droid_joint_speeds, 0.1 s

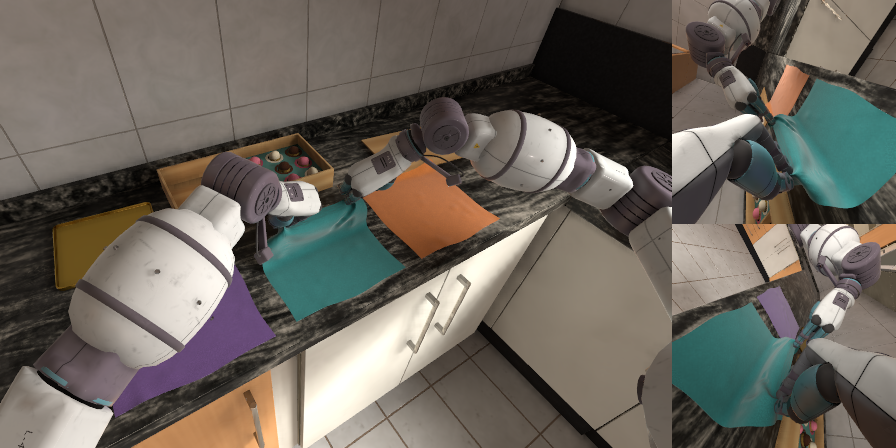R joints 123 44 -75 102 -88 57 134, 810 -52 114, 52 3 -85, -6 100 0, 0, tips 22 48 154, 27 66 156, 9 56 79. L joints 123 51 -74 107 88 -57 -40, 798 118 116, 53 5 -85, -7 100 1, 0, tips 22 -47 154, 29 -66 156, 9 -56 78. Torso joints 305. Base. Camera 266 327 662, 61 -38 -70, -47 -88 7

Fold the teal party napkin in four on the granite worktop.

[-0.04, 0.23, -0.01, 0.55, -0.66, -0.30, 0.31, 1.00, 0.000, 0.000, 0.000, 0.000, 0.000, 0.000, 0.000, 0.000, 0.000, -0.08, 0.25, 0.03, 0.54, -0.65, 0.31, 0.18, 1.00, 0.000, 0.000, 0.000, 0.000, 0.000, 0.000, 0.000, 0.000, 0.000, 0.000, 0.000, 0.000, 0.00]
